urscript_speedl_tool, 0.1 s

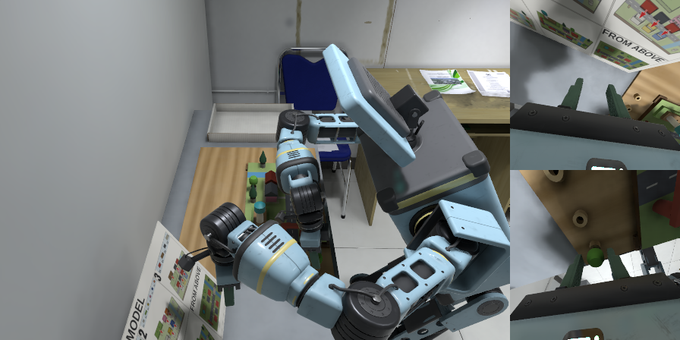R 163 894 785, 20 98 -6, 20 2 98, 44. L -69 790 596, 0 100 0, -15 0 99, 43. Base. Camera 952, -1 60 80, 100 1 0

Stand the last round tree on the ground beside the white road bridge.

speedl(in_tool([0.000, 0.001, 0.003, 0.00, 0.00, 0.00]), a=5) # right
rq_move(198) # right
speedl(in_tool([0.000, 0.000, 0.000, 0.00, 0.00, 0.00]), a=5) # left
rq_move(154) # left
set_base([0.000, 0.000, 0.00])
